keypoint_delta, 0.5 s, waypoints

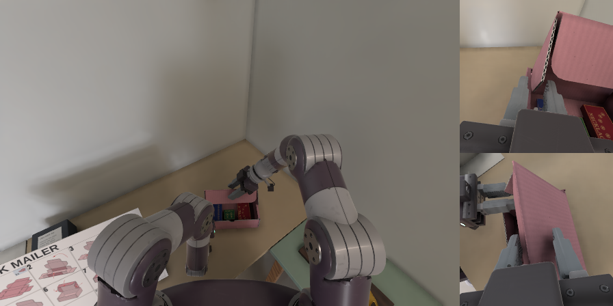R 8 651 452, -65 76 -2, -1 1 100, 44. L -104 718 415, 2 13 99, 100 -5 -1, 24. Base. Camera 828, 0 69 72, 100 0 0

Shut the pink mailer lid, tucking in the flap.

R498501500500500505500500496 L426425500571552461576548490 B500500500
